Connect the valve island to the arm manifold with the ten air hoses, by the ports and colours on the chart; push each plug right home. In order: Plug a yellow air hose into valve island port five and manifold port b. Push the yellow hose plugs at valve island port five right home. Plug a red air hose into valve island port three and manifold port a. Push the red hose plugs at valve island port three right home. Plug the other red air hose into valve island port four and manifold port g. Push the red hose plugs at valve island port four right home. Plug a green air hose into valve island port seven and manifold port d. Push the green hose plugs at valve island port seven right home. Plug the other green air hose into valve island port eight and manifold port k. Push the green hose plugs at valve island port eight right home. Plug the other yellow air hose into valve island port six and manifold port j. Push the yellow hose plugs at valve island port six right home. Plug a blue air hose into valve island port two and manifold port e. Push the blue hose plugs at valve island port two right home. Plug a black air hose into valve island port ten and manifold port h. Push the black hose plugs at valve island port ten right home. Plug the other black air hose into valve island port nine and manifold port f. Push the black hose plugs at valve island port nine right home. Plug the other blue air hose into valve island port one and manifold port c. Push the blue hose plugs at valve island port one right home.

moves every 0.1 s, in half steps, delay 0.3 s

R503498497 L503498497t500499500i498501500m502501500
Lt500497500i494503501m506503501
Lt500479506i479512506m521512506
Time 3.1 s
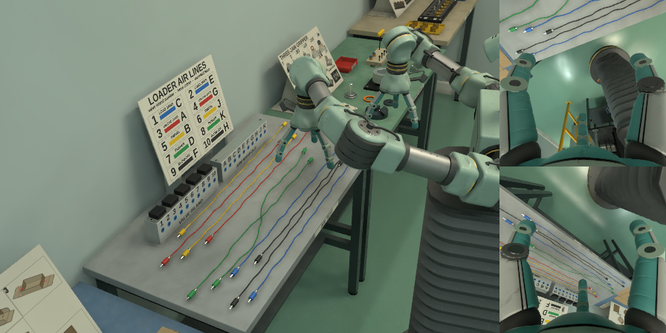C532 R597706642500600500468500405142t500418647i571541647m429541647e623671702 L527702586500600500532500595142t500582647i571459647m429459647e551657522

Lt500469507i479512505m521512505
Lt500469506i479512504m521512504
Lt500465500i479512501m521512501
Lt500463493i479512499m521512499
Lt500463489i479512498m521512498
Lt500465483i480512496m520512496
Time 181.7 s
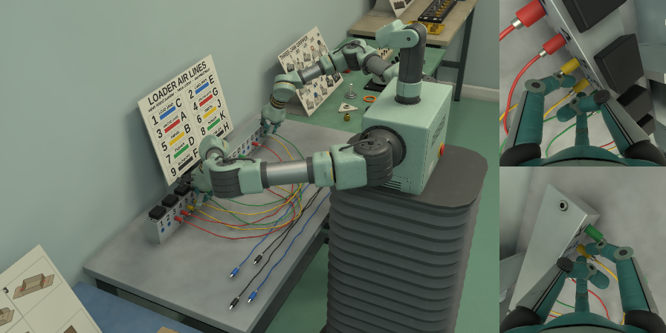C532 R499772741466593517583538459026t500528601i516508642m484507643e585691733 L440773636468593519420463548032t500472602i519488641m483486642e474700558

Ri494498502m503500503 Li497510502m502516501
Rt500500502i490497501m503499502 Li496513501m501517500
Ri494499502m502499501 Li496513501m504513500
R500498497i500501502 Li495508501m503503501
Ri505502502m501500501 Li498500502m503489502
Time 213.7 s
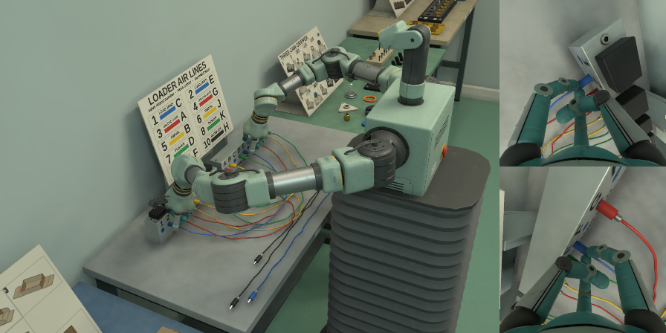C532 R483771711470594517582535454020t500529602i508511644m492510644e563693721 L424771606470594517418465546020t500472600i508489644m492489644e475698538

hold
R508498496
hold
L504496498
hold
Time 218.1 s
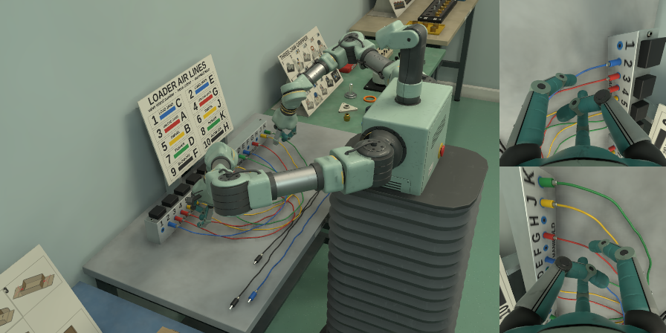C532 R517763717480592533548538421029t500528603i517509646m483510646e585684733 L448763596462592501408462501028t500472602i517490647m484490647e477691528

R656500539503568500500 L607498466497432503500
R655500538503568500500 L607500466497432503500
R655502538504568498500 L606502468499432502500
R655504538504570498500 L606504468499432502500e490508544
R652508538504570498500 L603508468499432502500e492508548
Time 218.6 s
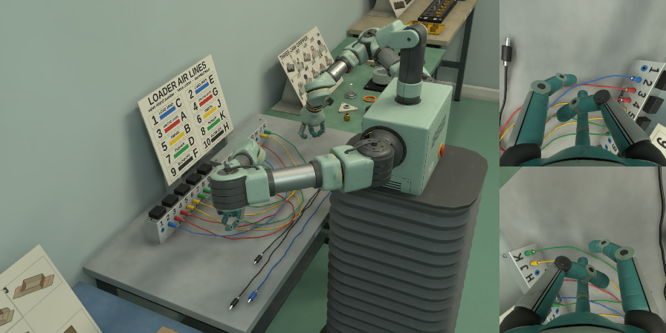C532 R547763725496592539508540409029t500529603i517509646m483510646e604684738 L468763590463592484417460462028t500472602i517490647m484490647e476691533

R649514538504568498500 L602516467496434502500e492514548
R633526536503560500500 L586526467496440502500e494522536
R612536534501552498500 L566536466497448500500e500532523
R577544529501538498500 L538544469497460500500
R548544523501528498500 L515544471500474500500
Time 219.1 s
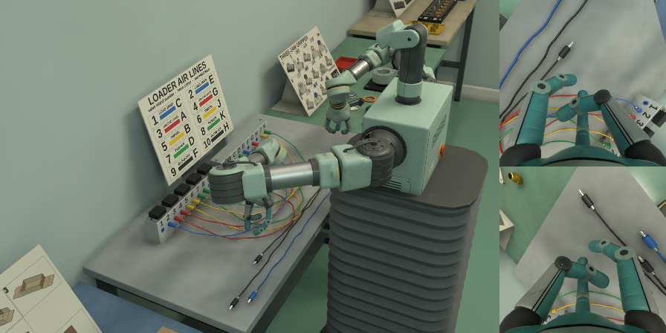C532 R573765731512591539472541413029t500529603i517509646m483510646e621686739 L485764584471591470438459433028t500472603i517490647m484490647e475692539

R525534517501516498500 L502536478500484500500
R512524510 L498526483
hold
hold
hold
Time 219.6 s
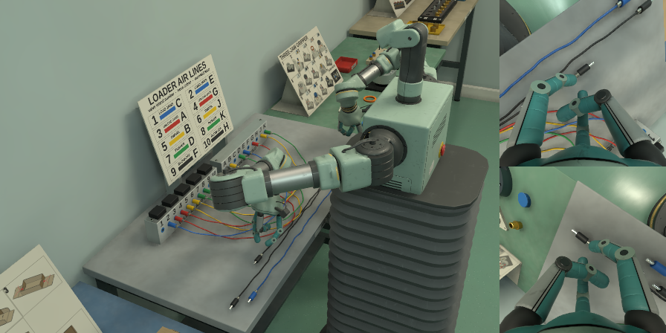C532 R585773736521591536454542422029t500529603i517509646m483510646e633690738 L492772579478591463454458422028t500472602i517490647m484490647e475698540

hold
hold
hold
hold
L500500497
R500496497
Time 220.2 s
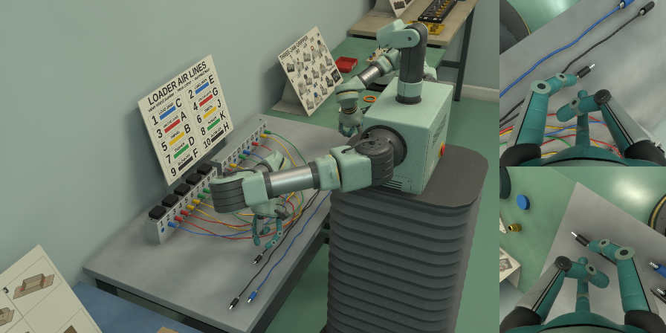C532 R586774737522591536453542422029t500529603i517509646m483510646e633691738 L491773579479591463455458422028t500472602i517490647m484490647e475699540

hold
L500498497
L500498497
hold
hold
hold
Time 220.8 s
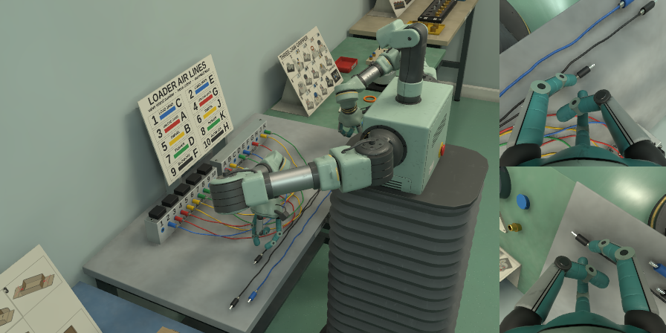C532 R586774737522591536453542422029t500529603i517509646m483510646e633691738 L491774578479591463455458422028t500472602i517490647m484490647e475700539

R507506508 L494506482500502500500
R513516516 L487516469500504500500
R515528520 L485530462
R513534516 L488538470500504500500
R508532509 L492536481
R505526504 L498530490
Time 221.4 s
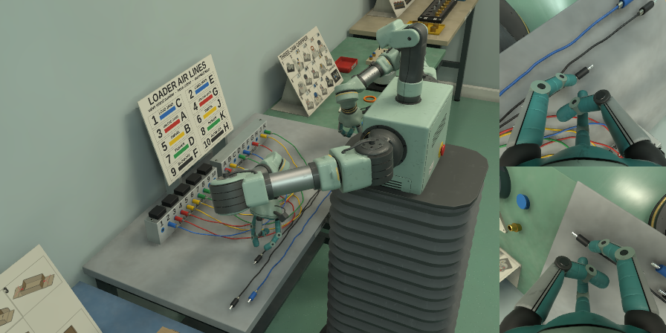C532 R586775738522591536453542422029t500529603i517509646m483510646e634692738 L490775576479591463454457422028t500472602i517490647m484490647e476700536

R503516500
hold
hold
hold
hold
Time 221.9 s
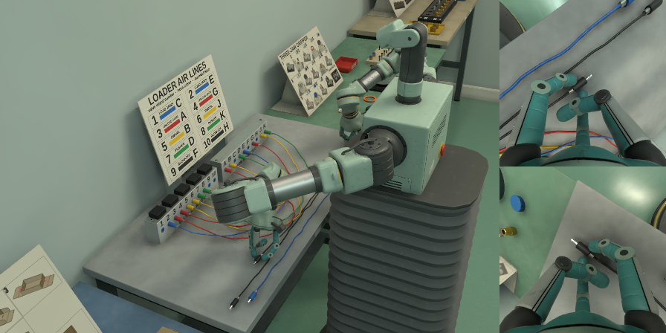C532 R588781740522591536453542422029t500529603i517509646m483510646e634694738 L488781573478590464453457423028t500472603i517490647m484490647e477703534

Li494504501m506504501
Li487508493m513508493
Li487508493m513508493
Li487507492m514507492
Li485504492m515503492
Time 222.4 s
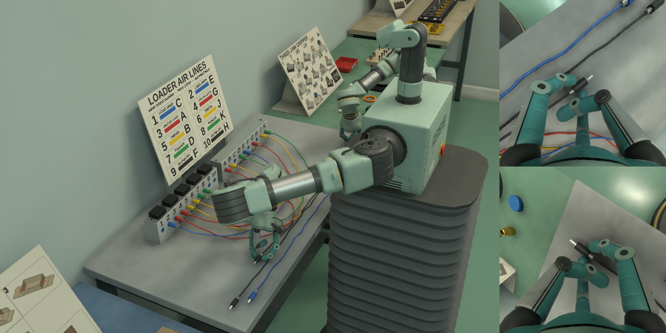C532 R588781740522591536453542422029t500528603i517509646m483510646e634694738 L489781573478590464453457423027t500472602i516491647m484491647e477703534

Li484501492m516501492
hold
Lt500500497
Lt500501497
hold
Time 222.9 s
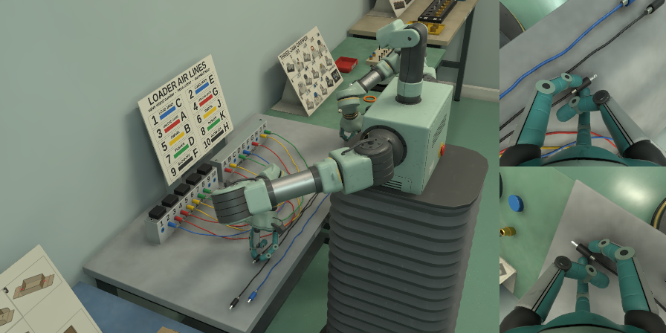C532 R588781740522591536453542422029t500529603i517509646m483510646e634694738 L489781573478590464453457423019t500472603i512497644m489497644e477703534

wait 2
Ri490495497m510494497
Ri487493493m513492493
Ri487493493m513492493
Ri487493492m513493492
Ri486496492m514496492
